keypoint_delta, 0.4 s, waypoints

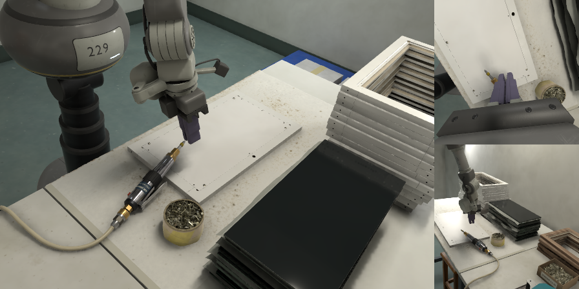R -4 491 615, 22 97 5, 59 -9 -80, 6. Camera 1357, 7 64 77, 99 -10 0

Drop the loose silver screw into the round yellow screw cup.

R468511407564482493542482475
